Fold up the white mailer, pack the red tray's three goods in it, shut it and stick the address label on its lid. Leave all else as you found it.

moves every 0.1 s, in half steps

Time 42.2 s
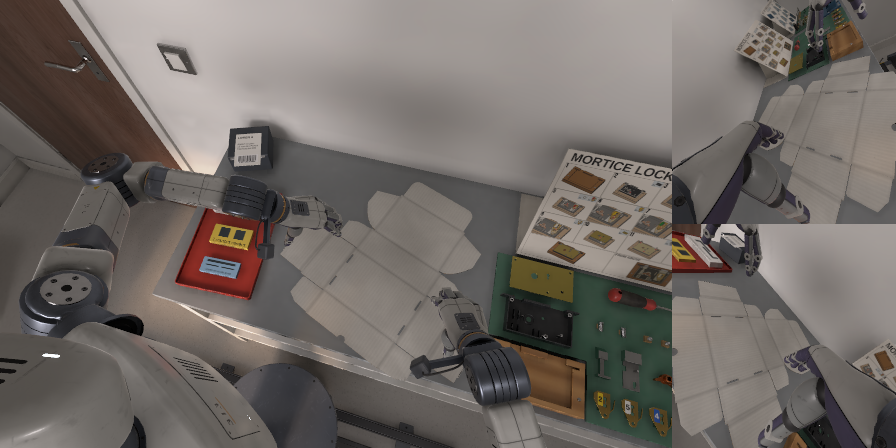C564 R546695283500600500496500600096t515488623i521606624m504606625r487607622l472604602e561654178 L478695335500600500402500478096t515512623i521394624m504394625r487393622l472396602e377663353

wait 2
Lt505497501i500497499m500499500
Lt534476501i501487494m500492499r500497499
Lt557446489i503478488m500478495r499488496l498496497
Lt552421469i505469477m500465486r497476488l494493495
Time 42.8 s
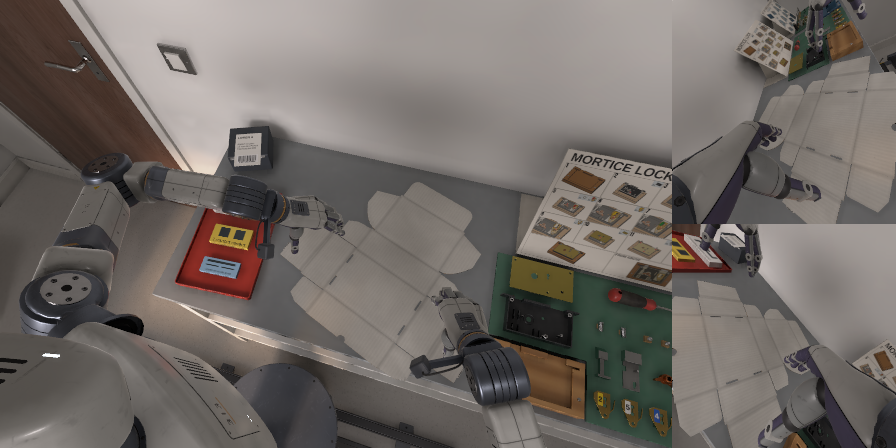C564 R546695283500600500496500600096t515488623i521606624m504606625r487607622l472604602e561654178 L478695335500600500402500478091t551489624i522382619m504383624r487388620l472395602e377663353

Lt514413454i504475480m500469484r496473484l491487489
Lt484435462m500481487l491485486
Li501494494m501490491r498490492l494489489
Lt489491497i501500499m501496496r499496496
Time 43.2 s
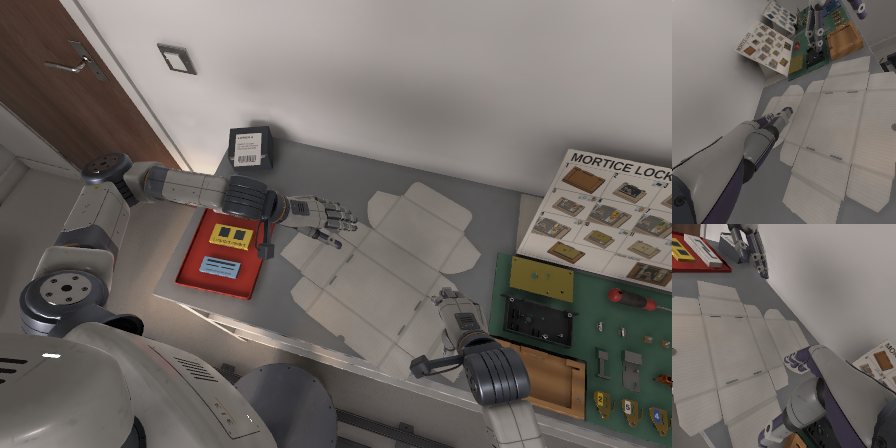C564 R546695283500600500496500600096t515488623i521606624m504606625r487607622l472604602e561654178 L478695335500600500402500478030t563400576i526359600m504351607r483361604l462383592e377663353

Lt497504507i502507506m500523514r500508506l498498498
Lt492511513i502518515m500580516r503554519l502521512
Lt484516515i502523517m501605476r506595493l510564507
Lt474517512i502519512m501576441r506586452l516578475
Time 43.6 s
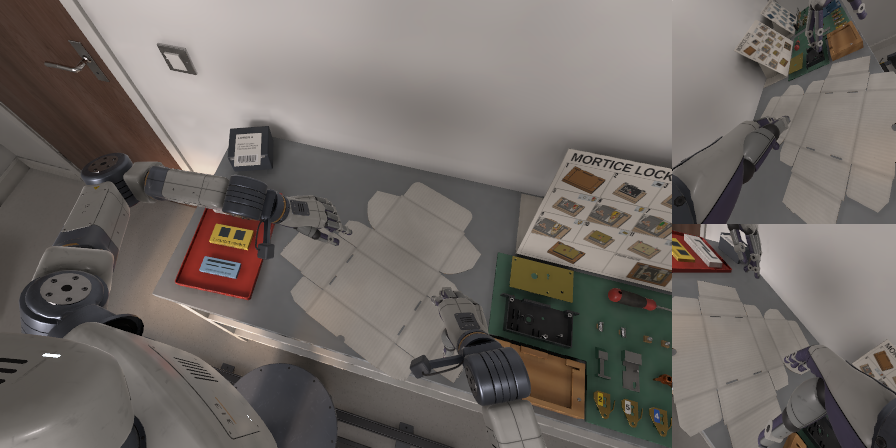C564 R546695283500600500496500600096t515488623i521606624m504606625r487607622l472604602e561654178 L478695335500600500402500478000t551409589i528375614m504431619r487419620l466411605e377663353

Lt482511505i501511506r503544440l511553451
Lt490506502i500508504r501507463l508517461
Lt499502500i499505502m500500494
Lt500503501r500499496l501499495
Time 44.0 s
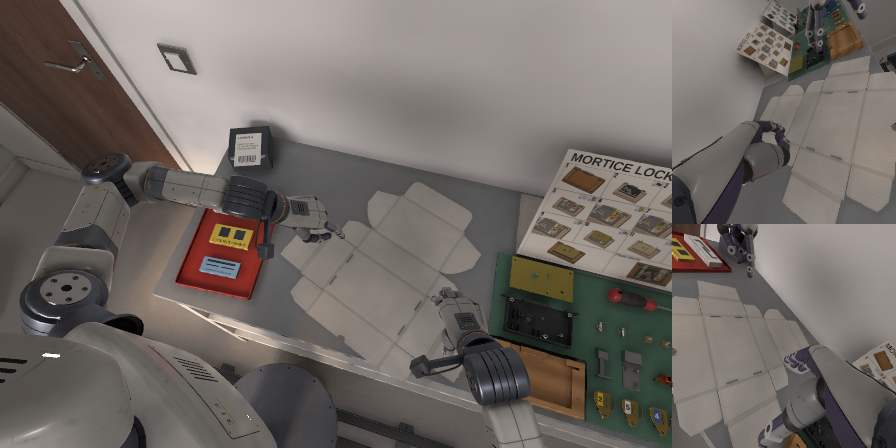C564 R546695283500600500496500600096t515488623i521606624m504606625r487607622l472604602e561654178 L478695335500600500402500478000t533420594i529389621m505460565r490462561l478464558e377663353

R490516515500486500500 L494512481494504503500t500502500l500498497
R469546544500464498500 L482530446489508507500t500502500l500499497
R453568566500448498500 L473546421483510510500t499501500
R448574572498442498500 L470550413481512510500
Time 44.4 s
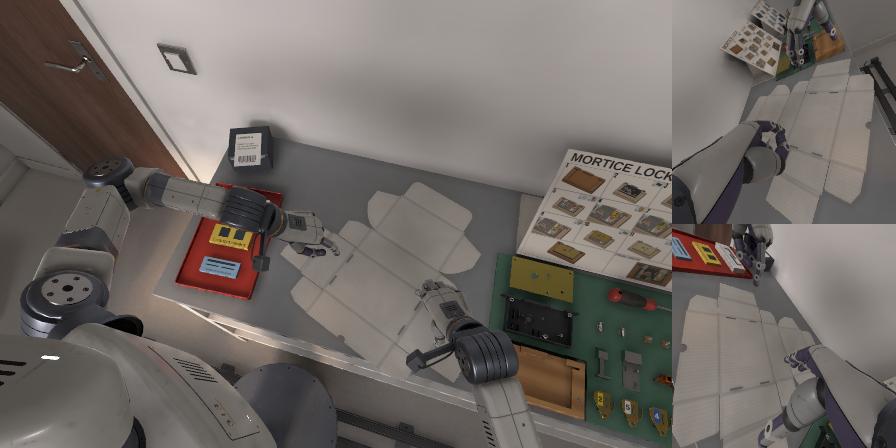C564 R540703291501600500473500596096t515488623i521606624m504606625r487607622l472604602e561661188 L475701324495600493402494483000t533422594i529390621m505460564r490462559l478463554e376666352

R448574572498440500500 L470550411481512510500
R448572570500440500500 L472550411481512512500
R455574564502448498500 L472550413481512512500
R464578553502458498500 L472550411481512510500
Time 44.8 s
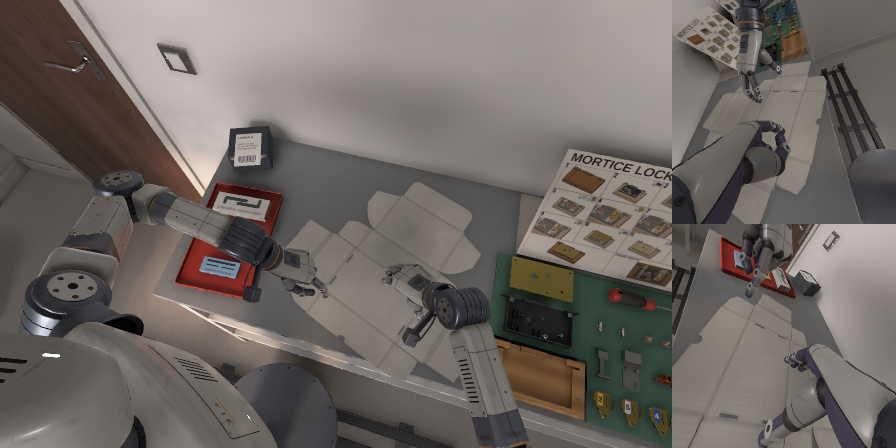C564 R529720306501600499436502576096t515488623i521606624m504606625r487607622l472604602e557671209 L468711305486597480401484494000t532422595i529390621m505460564r490462559l478463554e377673348

R476574533500472500500 L478538432487508508500
R489564513500486500500 L490518467494504505500
R498552502
R502538500 L500500500
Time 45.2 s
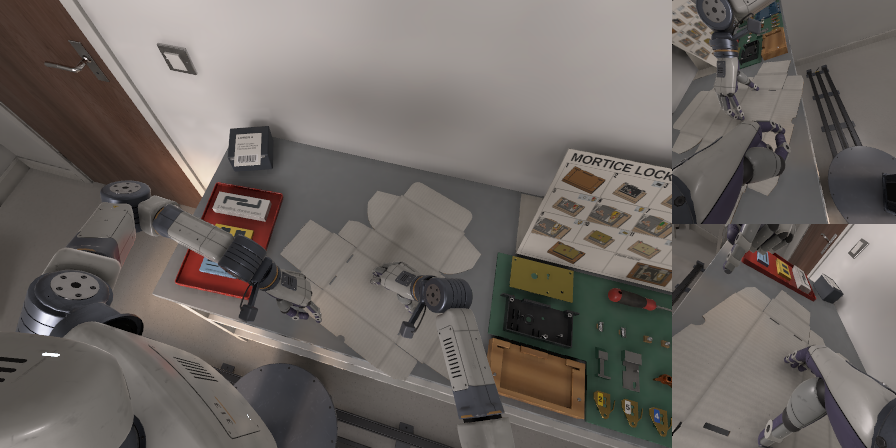C564 R526733311501600499426502567096t515488623i521606624m504606625r487607622l472604602e553677217 L465716295481595475402480499000t532422595i529390621m505460564r490462559l478463554e377677346

R502526498
hold
R502522498
Rm499501502
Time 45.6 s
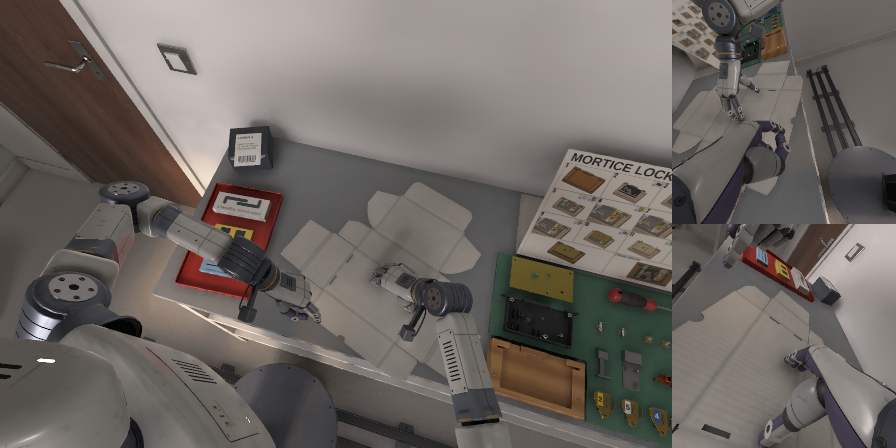C564 R526734311500600502426498567096t515487623i521606624m505605624r487607622l472604602e552678216 L465716295481595476402480498000t532422595i529390621m505460564r490462559l478463554e377677346

hold
Rm498502502
Rm498502502
L503502508
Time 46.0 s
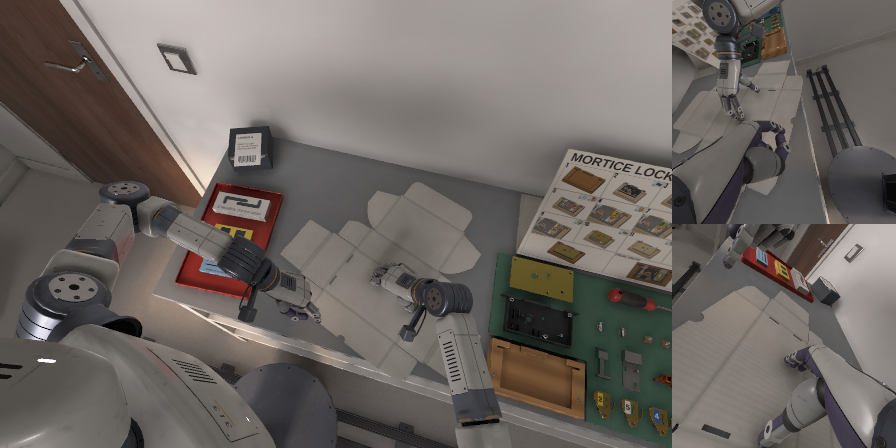C564 R526734311500600503426498567096t515487623i521606624m505605625r487607622l472604602e552678216 L465716295481595476402480498000t532422595i529390621m505460564r490462559l478463554e377677346

Rm497502502
Rt500501500m497503502
L502500504
hold
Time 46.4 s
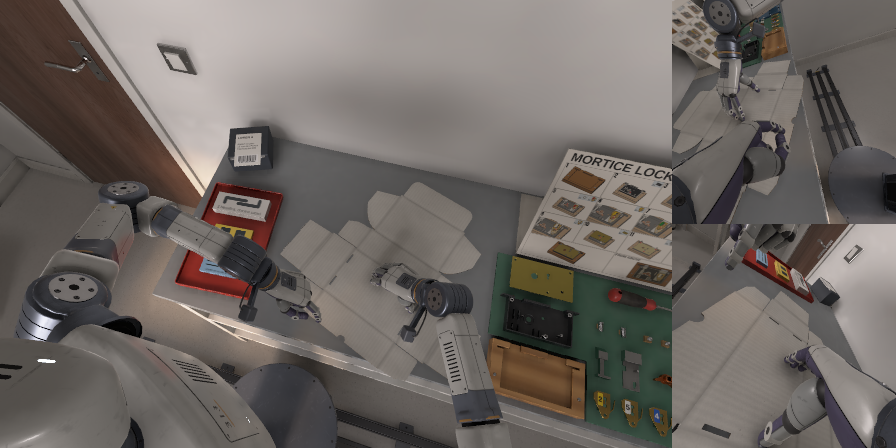C564 R526734311499600503426498567096t515488623i521606624m505606626r487607622l472604602e552678216 L465716295481595476402480498000t532422595i529390621m505460564r490462559l478463554e377677346

L506508501500500498500
Rm497503501 L514542484509504491500
L521576469518506484500
R500524498m497504501 L519578474515504486500
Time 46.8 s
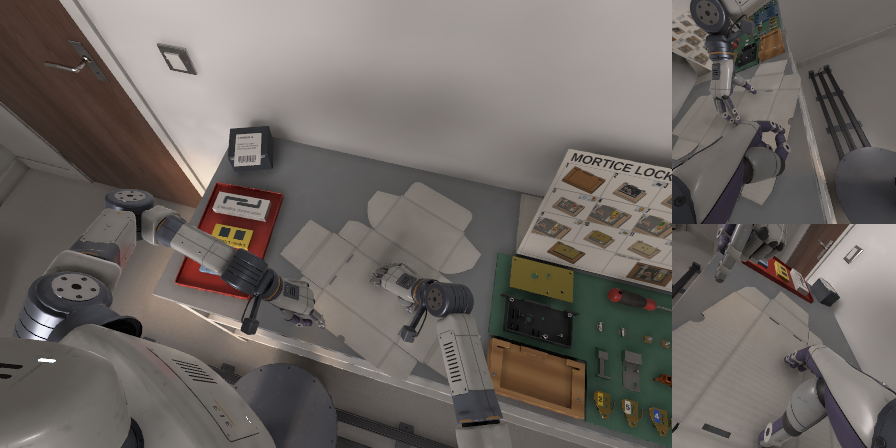C564 R526734311499600503426497567096t515487623i521606624m505606626r487607622l472604602e552678215 L467725292487598482401486500000t532422595i529390621m505460564r490462559l478463554e378682342

L511562491507502493500
Rm497504501 L504544502e497508492
Rt500501500 L501532506
L505514509
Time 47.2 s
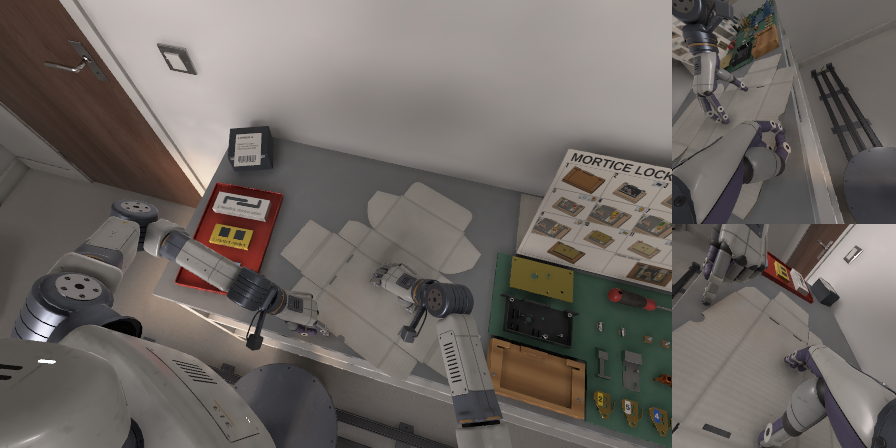C564 R526734311499600503426497567096t515488623i521606624m504606626r487607622l472604602e552679215 L469735291490598486401490500000t532422595i529390621m505460564r490462559l478463554e377686339

Rt500502500m496505500 L507506511
Rt500502500 L510506515
Rt500502500m497505500 L508506515502500500500
Rt501503501 L503510510515500490500
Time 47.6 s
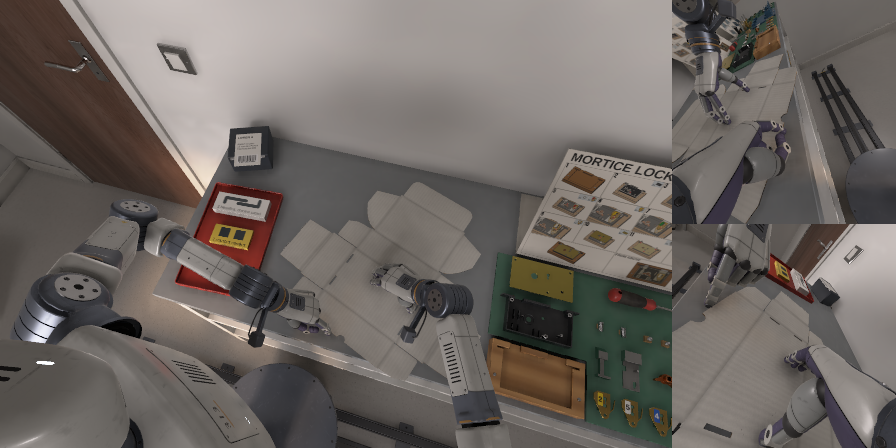C564 R526734310499600503426497567096t515489622i521606624m503607625r487607622l472604602e552679215 L470735292491599486400491501000t532422595i531392622m505460564r490462559l478463554e377685340

L498516504530498480500i497499500
L498516502537496476500i497498500
L498516502539496473500i496498500
Rm499503501 L500514504537498474500i496497500
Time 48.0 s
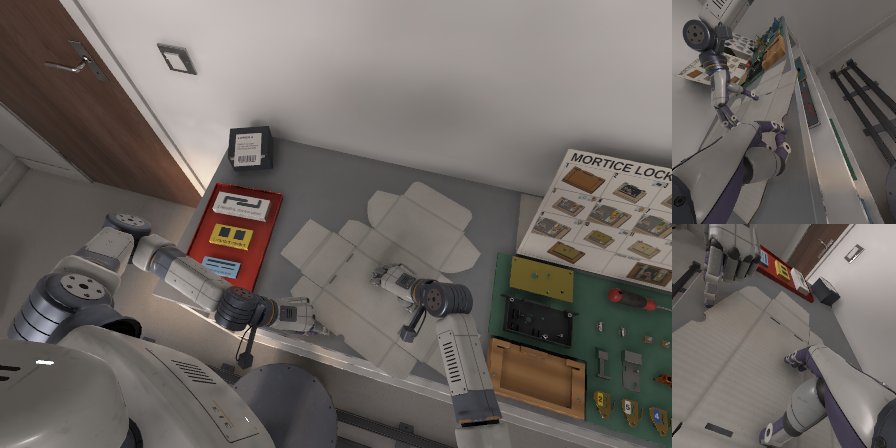C564 R526734311500600503426498567096t514490623i521606624m503608625r487607622l472604602e552678216 L470737292510599510400510500000t532422595i531392622m505460564r490462559l478463554e371690332

Rm499502501 L501512506534498478500i496496499
Rt502502500m500502501 L503502510528498483500i495496499
Rm500501501 L505494509522496485500
L507488511520496486500i495496498
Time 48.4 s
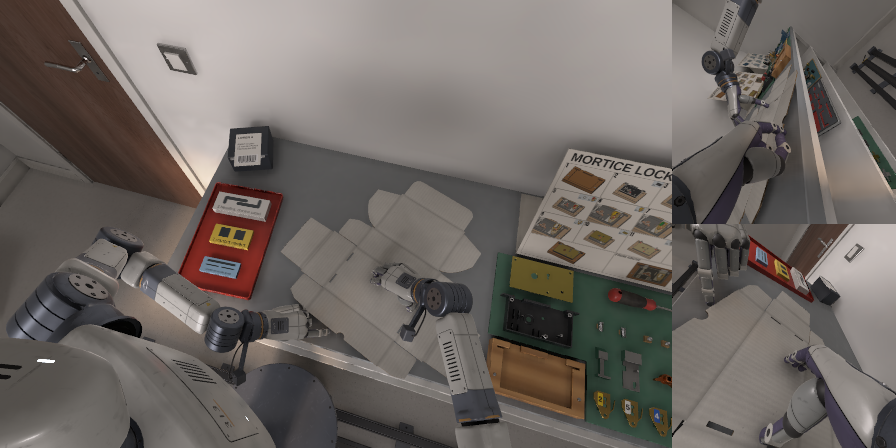C564 R526734311500600503426498567096t515491623i521606624m502609625r487607622l472604602e552678216 L470737292524592530403524504000t532422595i529394623m505460564r490462559l478463554e365694325

Rt502502501m501499501 L510484513520498484500i495497499
Rm502498501 L512480517517498486500i496495498e498502496
Rm503497502 L515476522511496491500
L524468531498496500500i496493497
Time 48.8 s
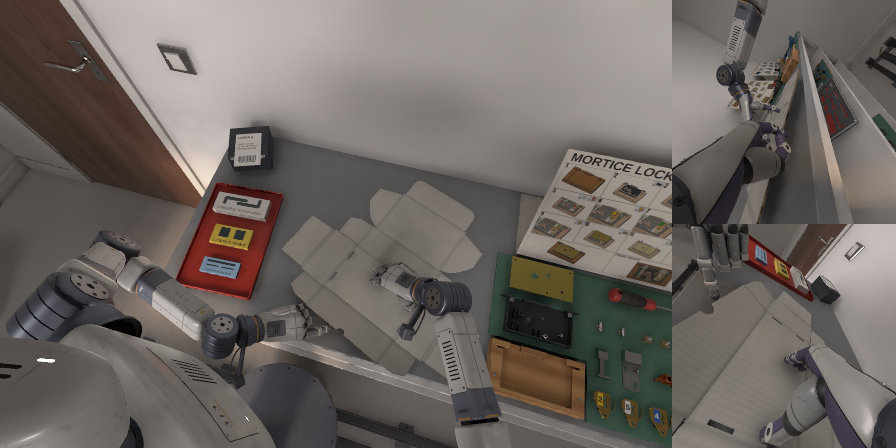C564 R526734311501600502426499568096t515491623i521606624m501610624r487607622l472604602e552678216 L471733294532586540405532507000t532422595i528397624m505460564r490462559l478463554e364694324

Rm504495502 L531462541485496512500i496491497
Rt503500500 L538458552472496521500i496489496
Rm505493502 L543460559465498528500i496488495
Rm505492502 L548466563463498528500i497490495
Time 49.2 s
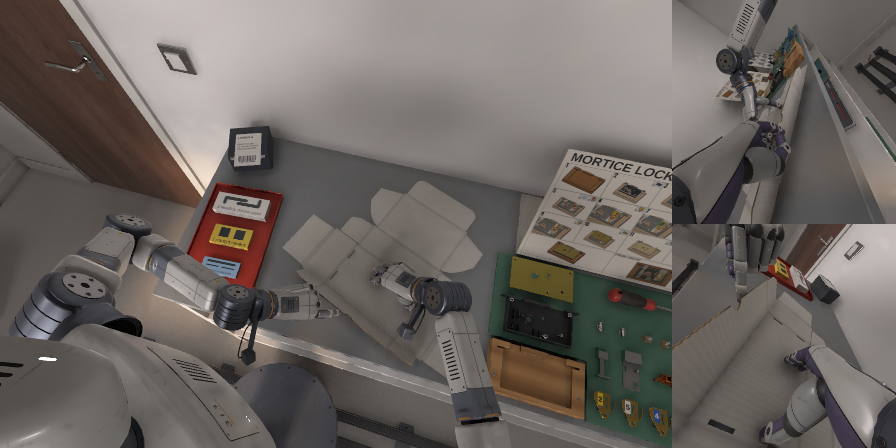C564 R526734312501600503427499568096t515491623i521606624m501611625r487607622l472604602e552678216 L478726302519595524402519503000t532422595i527390621m505460564r490462559l478463554e374689335

Rm506491502 L552478568465498528500i498492496e564450565
Rt502501500m506491502 L552496564472498521500e554460548
Rm506490502 L544512553480498514500i499494497
L514510515496496502500i499495498
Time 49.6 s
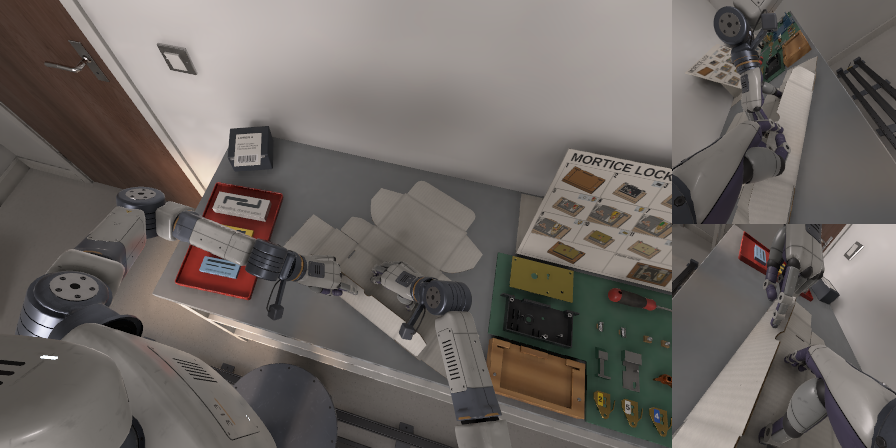C564 R526734312500600503427499568096t516491623i521606624m504609624r487607622l472604602e552678216 L486725314503600504400503501000t532422595i527386619m505460564r490462559l478463554e384681345

Rm504490503 L476496471515498488500i500495498
Rt502502501 L451506441528498479500
Rm502490503 L448524438533498474500i500501501
L442530468526500479500i501502501
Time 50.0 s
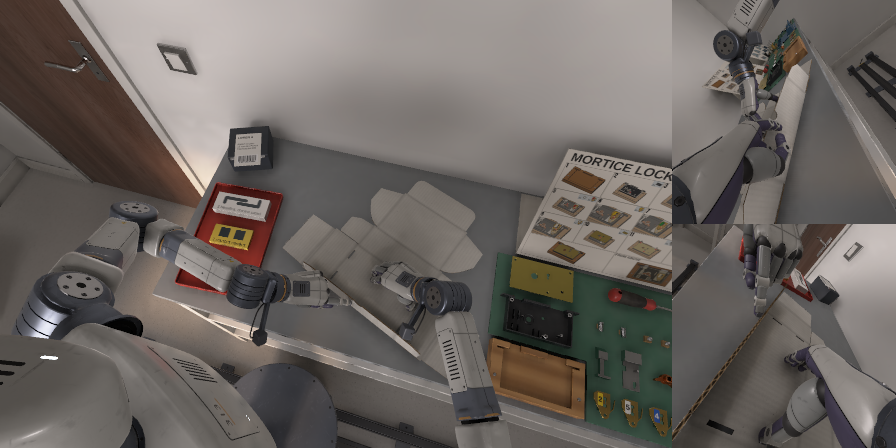C564 R526734312500600503427498568096t516490623i521606624m505608625r487607622l472604602e552679216 L479727305517596521401517501000t532422595i527381617m505460564r490462559l478463554e375688337

Rm502490503 L436522518511502491500i501508504
Rt502501500m501489503 L427518551502504500500i501508503
L427514563500504504500e418412522
L425512565498504504500e426402519
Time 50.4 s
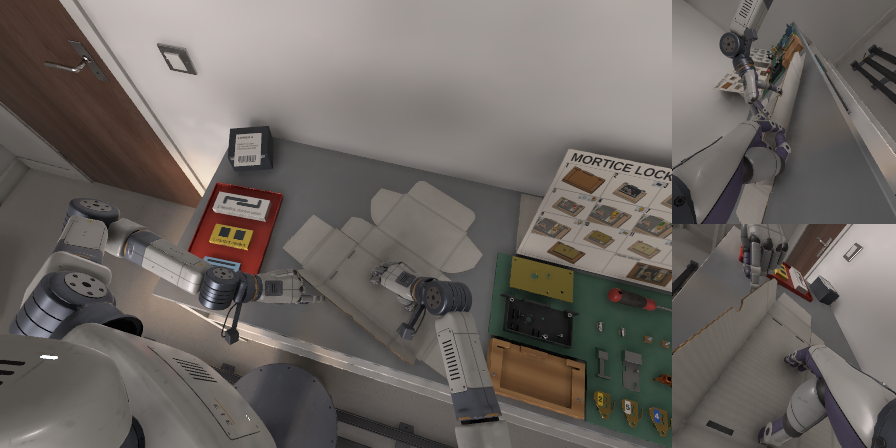C564 R526734312500600503426498568096t516490623i521606624m505607625r487607622l472604602e552679216 L464730312520595525402520505000t532422595i528390621m505460564r490462559l478463554e357676337

L425512565498504504500
Rt501502500m501489502 L447508544498504502500
L478504521
hold
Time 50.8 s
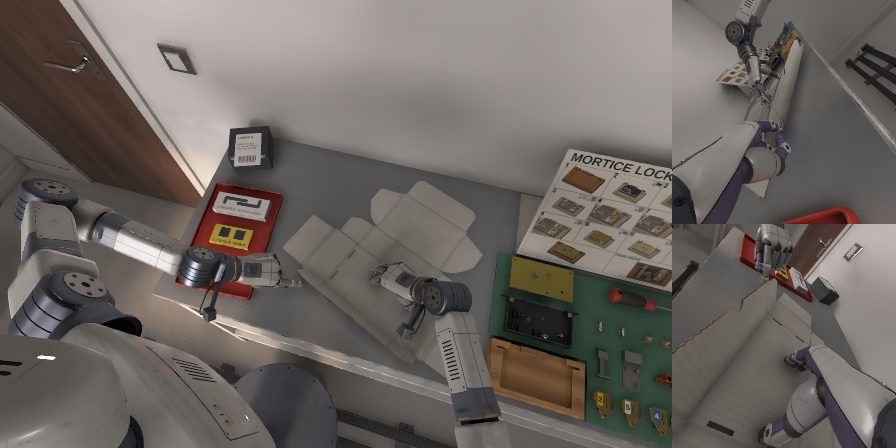C564 R526734312500600503426498568096t516491623i521606624m504607625r487607622l472604602e552678216 L452732321520595524402519507000t532422595i528390621m505460564r490462559l478463554e346661338

Rt500502501m501489502
hold
hold
hold
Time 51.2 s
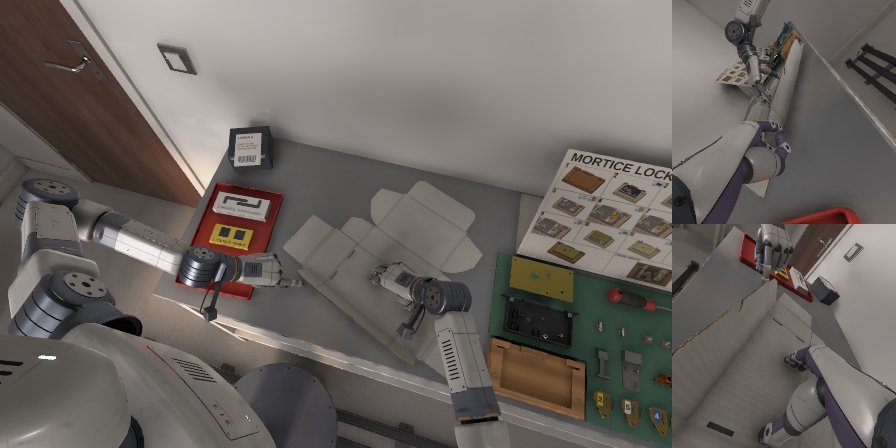C564 R525734312500600503426498568096t516490623i521606624m504607625r487607622l472604602e552678216 L453732321519595524402518507000t532422595i528390621m505460564r490462559l478463554e346661338

L504502500
Rt500502500m501489503
L502502500
hold
hold
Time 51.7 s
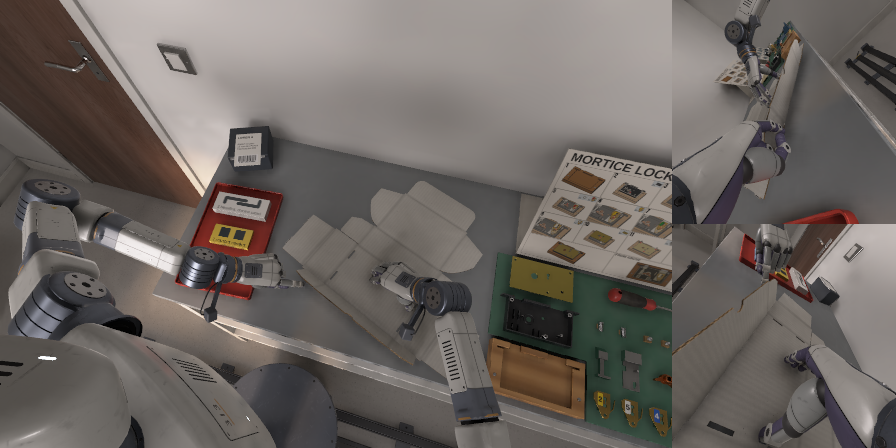C564 R526734312500600503426498568096t516491623i521606624m504607625r487607622l472604602e552678216 L453732321519595524402518507000t532422595i528390621m505460564r490462559l478463554e347662338

Rt500502501 L511500523502504500500
L521500544504508500500
Rm502488502 L527500555504508500500
Rt500502500 L528498553502508500500
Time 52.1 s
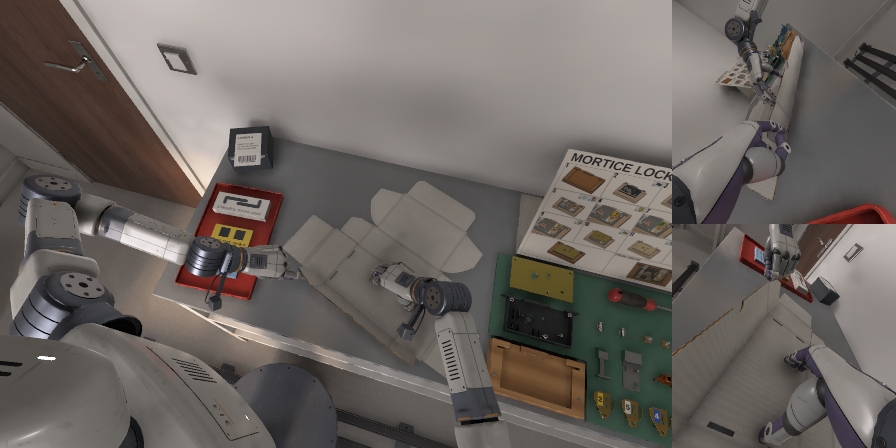C564 R525734312500600503426498568096t516491623i521606624m504607625r487607622l472604602e552678216 L456732328521594525402518512000t532422595i529390621m505460564r490462559l478463554e348660341

Rt500501500 L540494548496510504500i500501501
L551488542491512511500
Rt500502500 L562480531488516518500i499499500
L566476516484520520500
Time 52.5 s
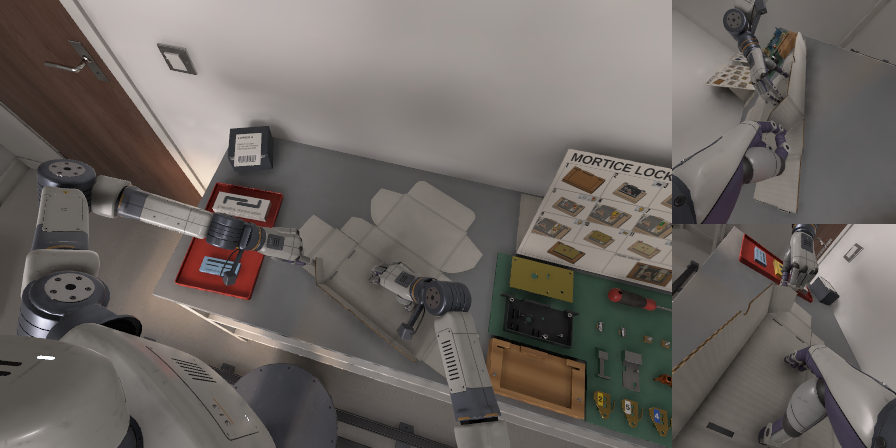C564 R525734312500600503426498568096t516490623i521606624m504606625r487607622l472604602e552679216 L465729337516597519403512520000t532422595i529392622m505460564r490462559l478463554e359657349

Rt499502500 L562472497484522518500i499497499
L554472482484522518500
L542476467484520516500i500496499
L531482456483518514500
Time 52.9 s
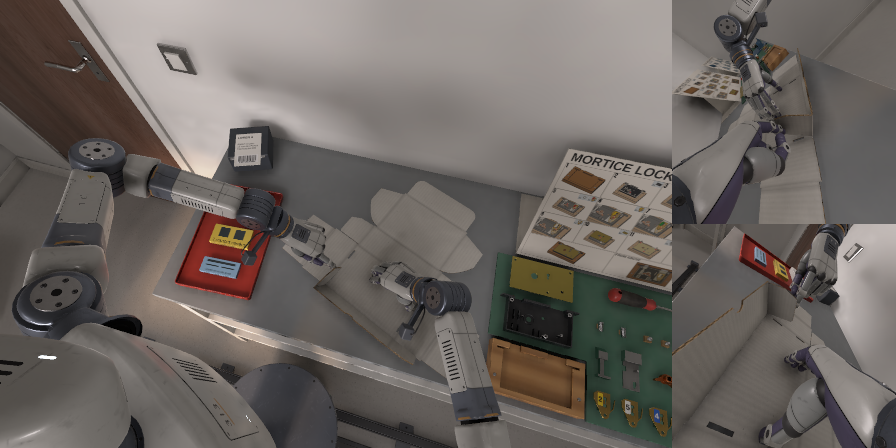C564 R526734312500600503426498568096t516490623i521606624m504607625r487607622l472604602e552678216 L476724333505600506406503535000t532422595i528391622m505460564r490462559l478463554e375654356

L516494450487514510500i501497499e539500510
L506504447493510507500i501497498e527500507
L496512448i501497498e514510500
L490518451i501498499
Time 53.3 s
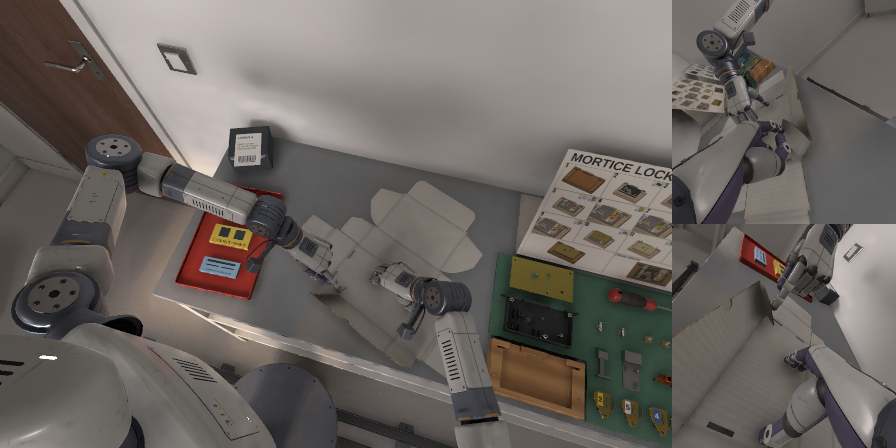C564 R525734312500600503426498568096t516490622i521606624m504607625r487607622l472604602e552679216 L478724322500600500409500542000t532422595i528388620m505460564r490462559l478463554e381654358

L487526455i501501500
L488524469
L503500510i501503501
Rm501488503 L516474552
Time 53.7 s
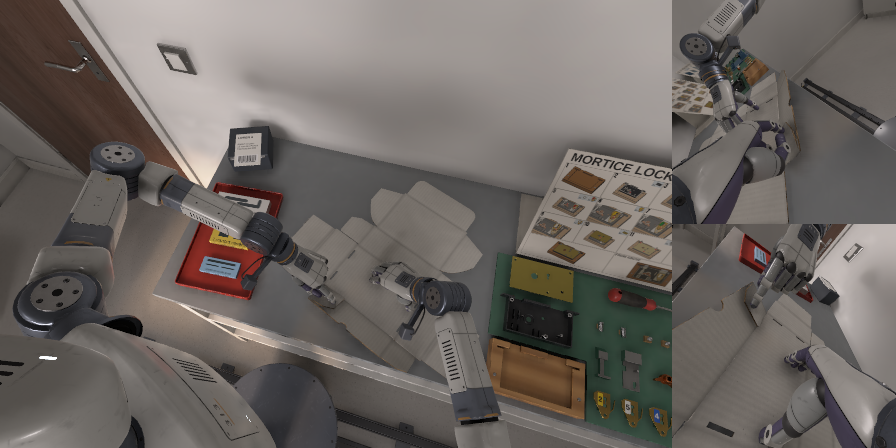C564 R525734312500600503426498568096t516490622i521606624m504607625r487607622l472604602e552679216 L476727316500600500409500542000t532422595i529388620m505460564r490462559l478463554e381657357

L513468577i501502501
L495474581500498500500
L471486566500486500500i500501500
L457494547500474500500i499500500
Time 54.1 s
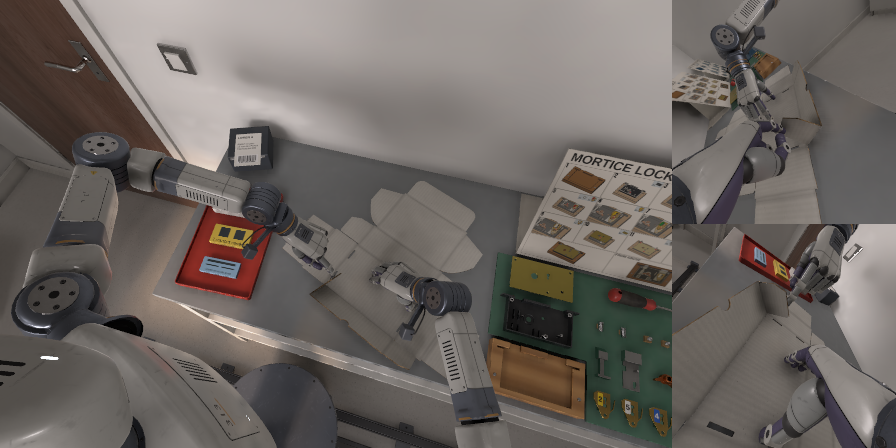C564 R526734312500600503426498568096t516491622i521606624m504607625r487607622l472604602e552679216 L474721332500600500407500538000t532422595i530390621m505460564r490462559l478463554e375651357

L464500540502464502500
L481504548505456506500
L502510568507456509500
L517512581509464511500e521500508
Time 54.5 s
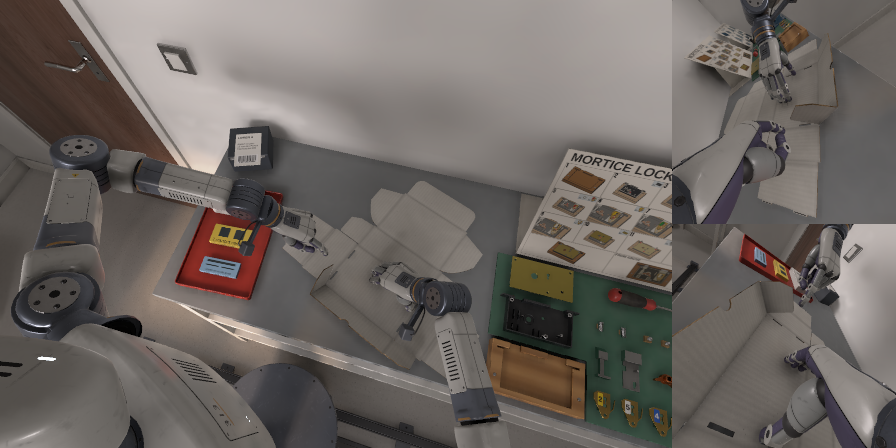C564 R525734311500600503426498568096t515491622i521606624m504607625r487607622l472604602e552679216 L469721342497600502400497509000t532422595i529390621m505460564r490462559l478463554e369650355

Rm502488502 L517508558507478507500
hold
hold
hold
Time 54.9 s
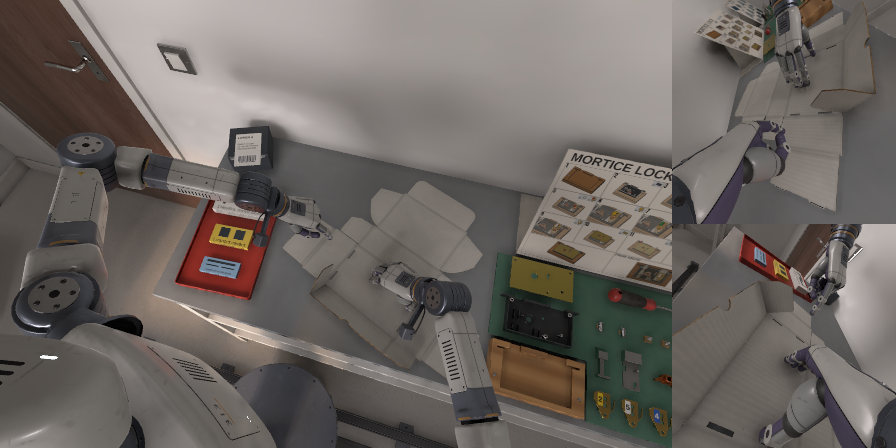C564 R525734312500600503426498568096t515491622i521606624m504607625r487607622l472604602e552679216 L471722350493600505400493499000t532422595i529390621m505460564r490462559l478463554e371650356

hold
L523506540507500509500
L543512576514500517500
L552516587516500520500
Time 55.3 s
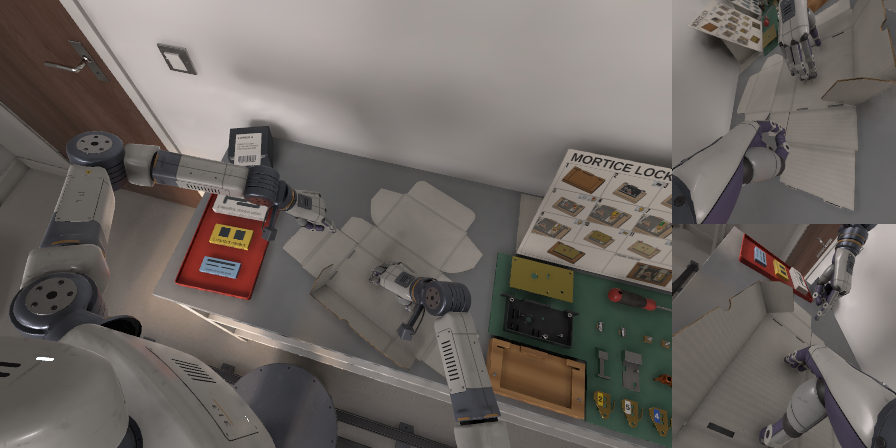C564 R525734312500600503426498568096t515491622i521606624m504606625r487607622l472604602e552679216 L474723358488599510401488499000t532422595i529390621m505460564r490462559l478463554e378651358

L545522575514500518500
L529532545509500511500
L514542517e528510501
L504538502e512510499
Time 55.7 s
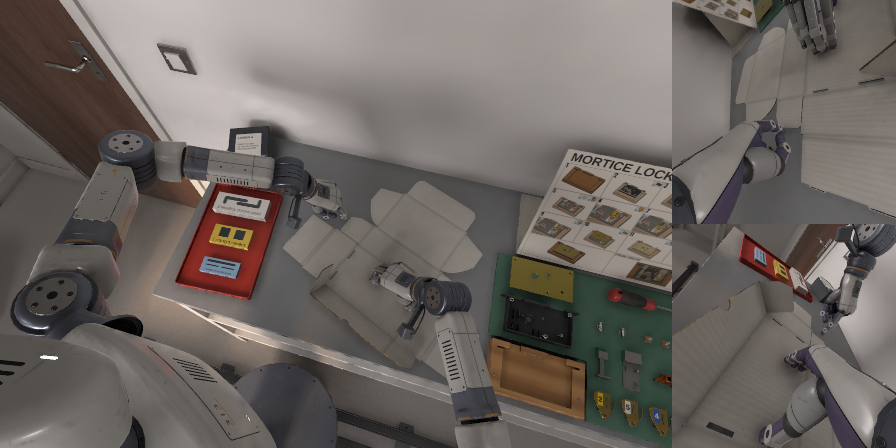C564 R525734312500600503426498568096t515491622i521606624m504606625r487607622l472604602e552679216 L481730368479596517402479497000t532422595i529390621m505460564r490462559l478463554e389653359

L502526500
L506514497
L507512495
R505524491 L509510493
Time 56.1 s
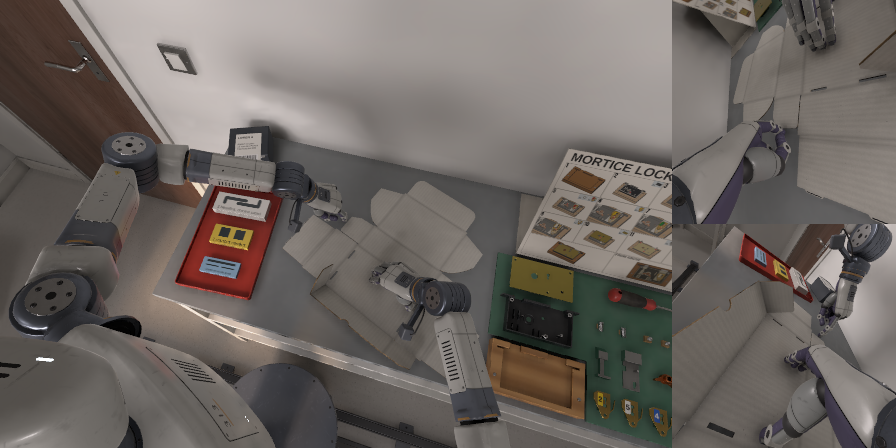C564 R525734312500600503426498568096t515491622i521606624m504606625r487607622l472604602e552679216 L481732368480597517402481497000t532422595i527392622m505460564r490462559l478463554e390654359

L509512493498500502500
L504518498489502489500i502498499
L498526500477502476500i503496499
Rt500501501 L494532503470502471500
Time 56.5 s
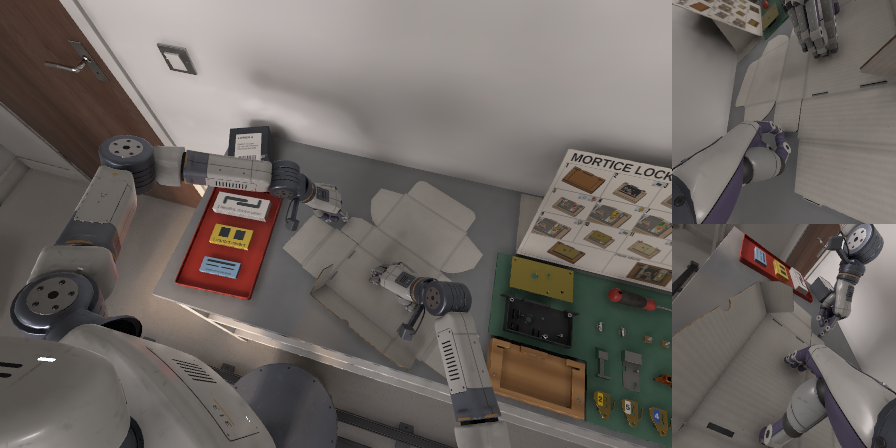C564 R525734311500600503426498568096t515491622i521606624m504606625r487607622l472604602e552679216 L482734367490599509400490499000t532422595i526394622m505460564r490462559l478463554e386656358

L496532500470502471500i505494498
Rm502489503 L500532500470500471500i506493498
L502528498472500471500i506493497
Rt500502500m502491503 L504518498477502476500i506493497
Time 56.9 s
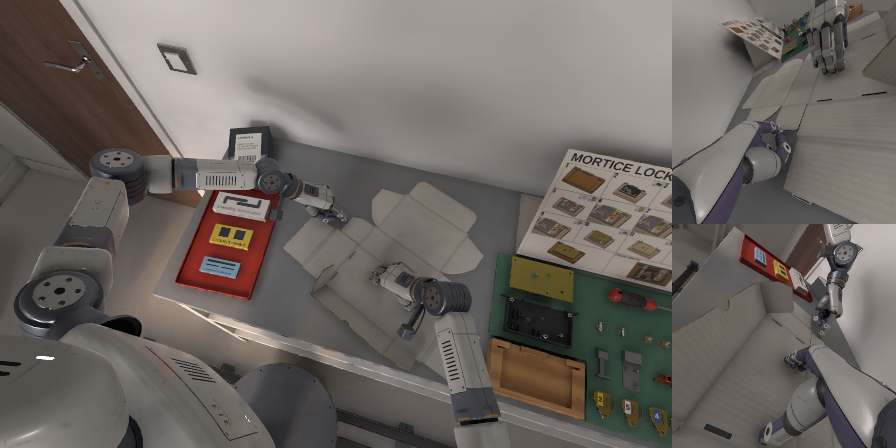C564 R525734312500600503426498568096t515490623i521606624m505604625r487607622l472604602e552679216 L482738367514598489401514498000t532422595i527392622m505460564r490462559l478463554e379663354

L507508495482502480500i506494497
Rm501492502 L511498493481502478500
Rm501493502 L515492488479502474500i506494497
Rm500494502 L522486481482502480500
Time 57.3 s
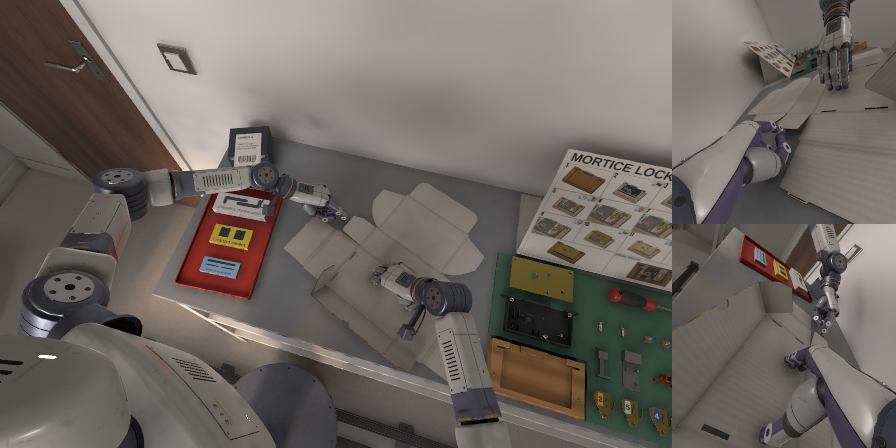C564 R526734311499600503426497568096t516491623i521606624m506602626r487607622l472604602e552679216 L483738366531592475405530494000t532422595i529390621m505460564r490462559l478463554e377672349

Rm500496502 L529480476489502489500i505494497
L539470471502502504500
Rm499497502 L546466464514502518500i501498499e529436541
Rm499498502 L550468462521502526500i501499500e548414551
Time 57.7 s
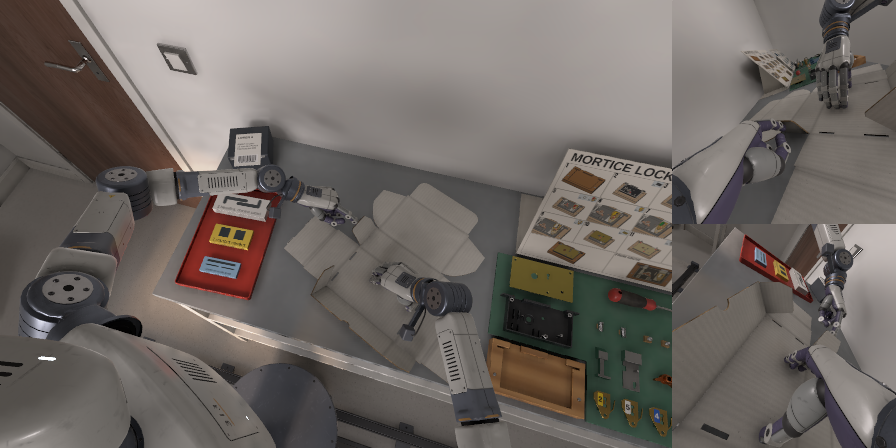C564 R526734311500600503426498567096t515491623i521606624m505603626r487607622l472604602e552679216 L491732360529592475404529496000t532422595i533386619m505460564r490462559l478463554e380668352

L550476462524500529500i501500500e566410547
Rm499499502 L550488462526500531500i499501500e581426535
Rm499500502 L550502462526500531500i499501500e587456518
L543520471521500526500i498502501e577490503
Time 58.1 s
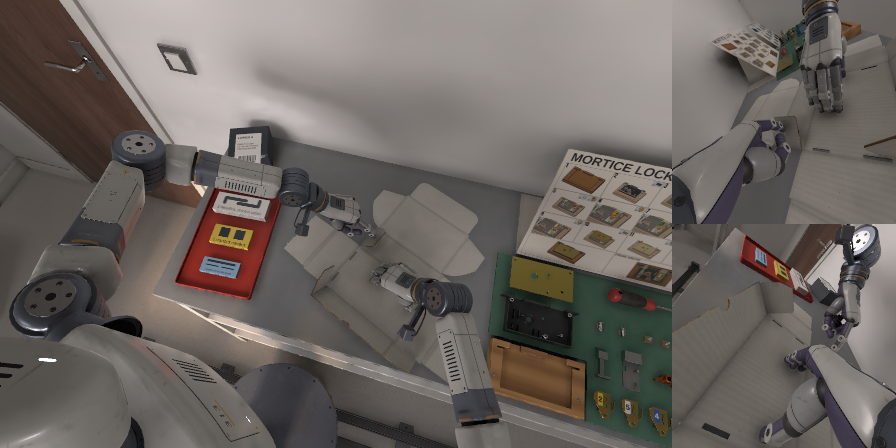C564 R526734311499600503426498567096t515492623i521606624m505603626r487607622l472604602e552678216 L500729352508599493400508500000t532422595i532388620m505460564r490462559l478463554e396653360

Rm499501501 L534536480514498517500i498501501e558512495
L519532490i497502501
Rt501500500m499501501 Li497502501
Rm499502501 L491486513
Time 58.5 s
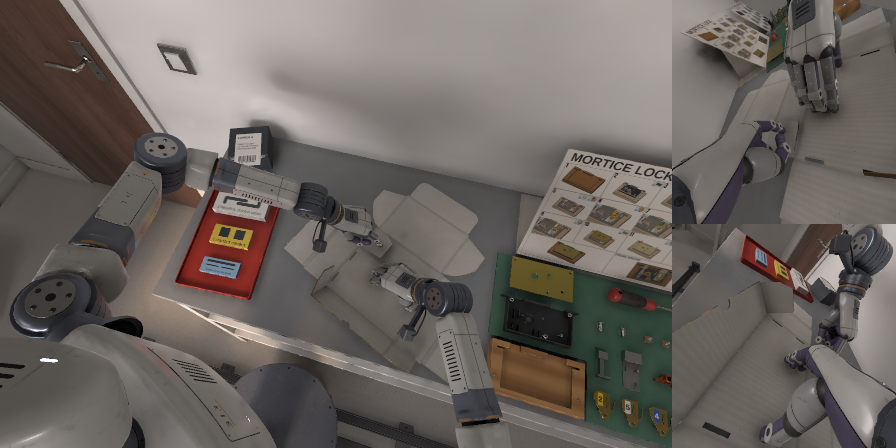C564 R526734311500600503426498567096t515492623i521606624m505604625r487607622l472604602e552679216 L504734348501600500400501499000t532422595i529389621m505460564r490462559l478463554e404655359

L473460527
Rm498503501 L460456539
L451472544
Rm498503501 L434484540503502506500
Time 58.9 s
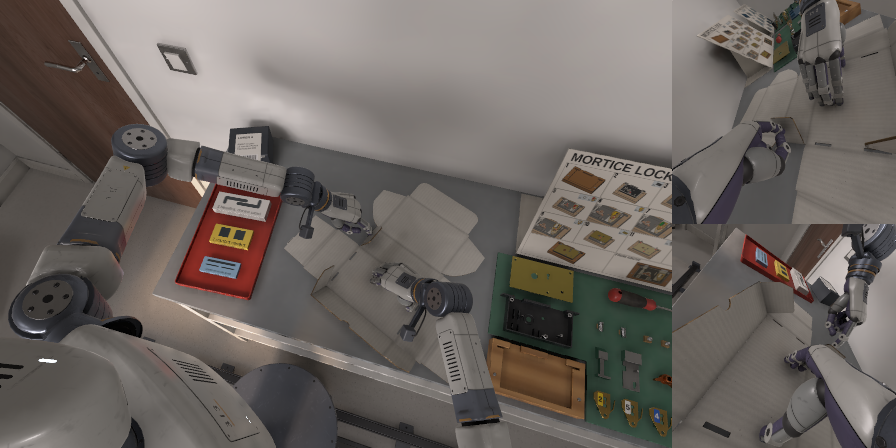C564 R526734311500600503426498567096t515492623i521606624m504604625r487607622l472604602e552679216 L496726355501600500400501499000t532422595i528390622m505460564r490462559l478463554e395649361

Rm498504501 L415490528507500511500i501500500
L401490517512500515500e429468496
Rm498505501 L395488514514500518500
L393488512514500518500
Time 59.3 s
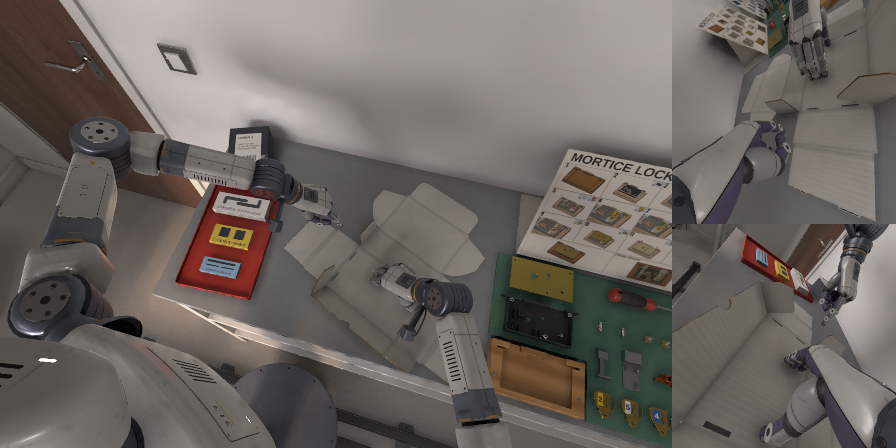C564 R526734311500600503426498567096t515492623i521606624m504605625r487607622l472604602e552678216 L475722360491599509400491499000t532422595i529390621m505460564r490462559l478463554e379643360

Rm498505501 L395490512512500519500
Rm498505501 L425494511508500515500
Rm498506500 L468500506503500508500
Rt501499500
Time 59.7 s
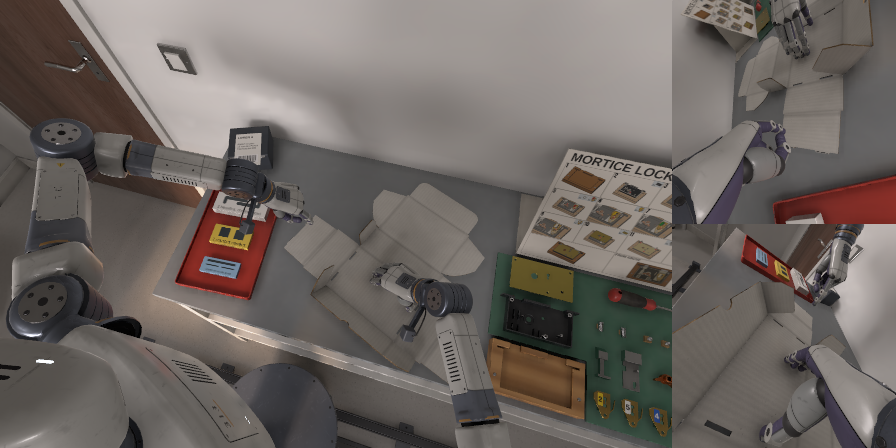C564 R526734311500600503426498567096t515493623i521606624m504605626r487607622l472604602e552679216 L458720361482597515402482498000t532422595i529390621m505460564r490462559l478463554e367640356

hold
hold
Rt501499500m499506500
hold
L503504508
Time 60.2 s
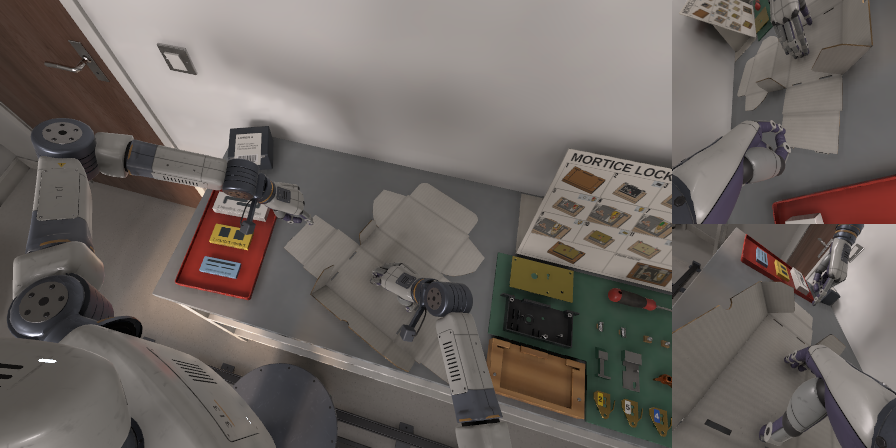C564 R526734311500600503426498567096t516493623i521606624m504606625r487607622l472604602e553678216 L458721361481597515402482498000t532422595i529390621m505460564r490462559l478463554e367640356

hold
hold
hold
L465516508507502507500
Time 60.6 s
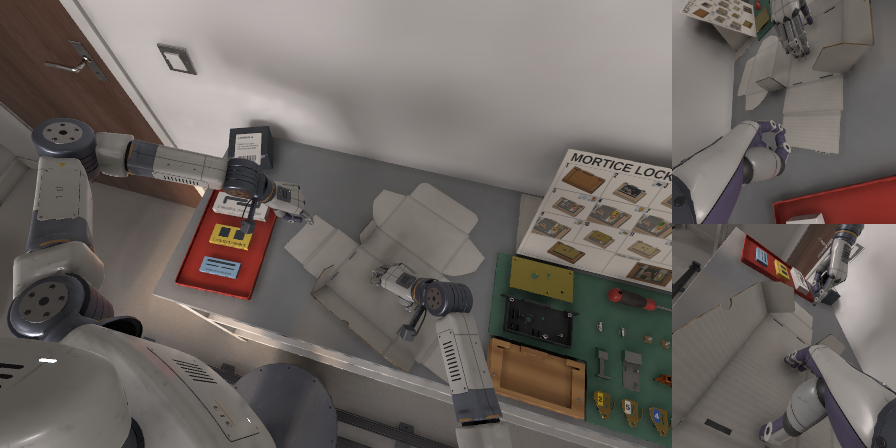C564 R526734311500600502426498567096t516493623i521606624m504606625r487607622l472604602e553678216 L458721361481597515402482498000t532422595i529390621m505460564r490462559l478463554e367640357

L433530512512504515500
L449542510510504513500
L483546506
L498542502
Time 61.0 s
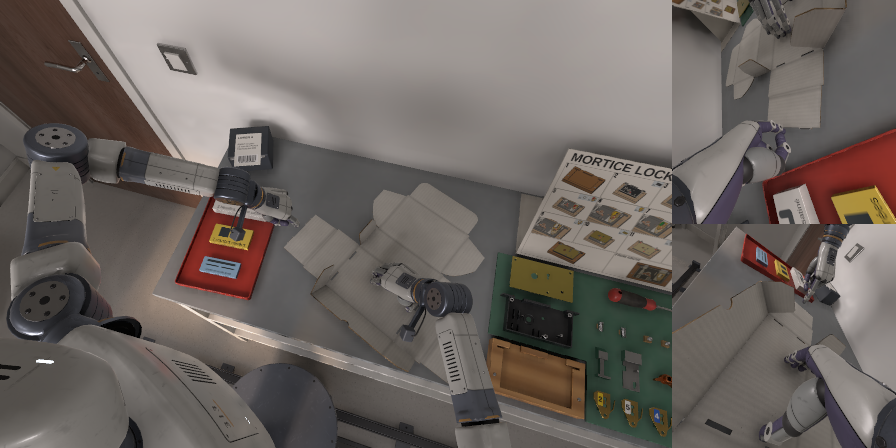C564 R526734311500600503426498567096t516493623i521606624m504606625r487607622l472604602e553678216 L448728363474594522403474499000t532422595i529390621m505460564r490462559l478463554e363641355

L502530502e510508503
L506516499e511500505
L508514497
L510512497i501497499
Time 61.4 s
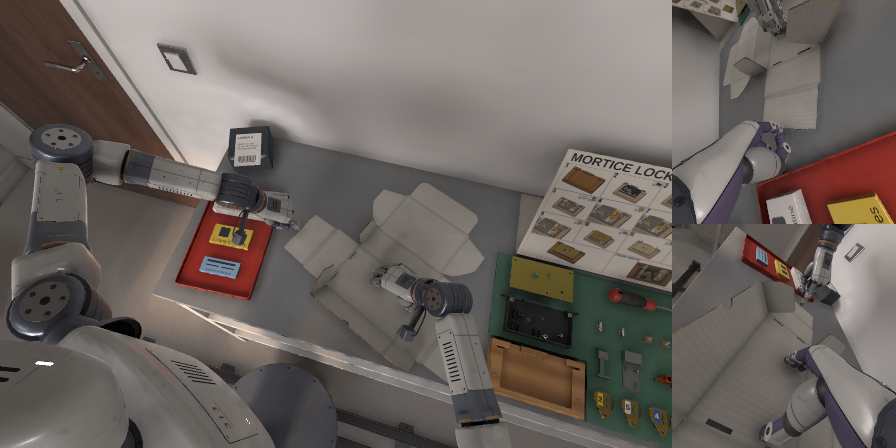C564 R526734311500600503426498567096t516493623i521606624m503607625r487607622l472604602e552678216 L449731362476595522403476499000t532422595i527394623m505460564r490462559l478463554e365642355

L508514497498500502500
L502520500487500491500i503494498
L494528505475500479500
L493532507471500473500
